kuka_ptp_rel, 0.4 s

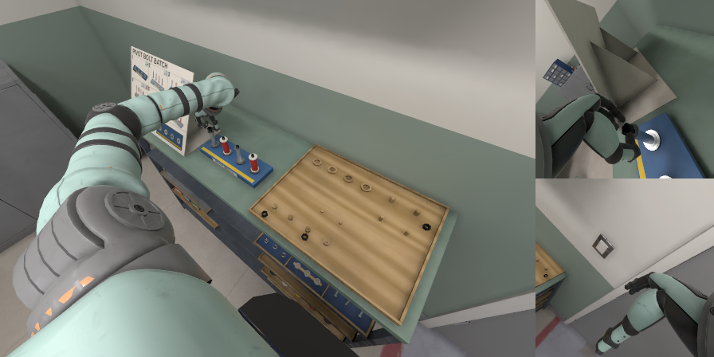R joints 104 99 -51 105 140 -117 75, 407 -351 507, 0 0 -100, 100 0 0, 81, tips 13 -10 103, 18 89 104, 3 90 105. L joints 36 78 -38 73 85 -111 147, 428 639 97, 1 0 -100, 29 -96 0, 12, tips 14 -22 91, 14 -57 92, 6 -36 62. Torso joints 279. Base. Head 40 47. Camera 100 52 581, 45 44 -78, 64 -76 -6

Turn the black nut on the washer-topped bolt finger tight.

R: PTP_REL {A1 -0.07, A2 -0.08, A3 -0.03, A4 -0.11, A5 -0.09, A6 0.06, A7 -0.09}
L: PTP_REL {A1 0.22, A2 -0.35, A3 -0.05, A4 -0.20, A5 -0.02, A6 -0.60, A7 0.84}
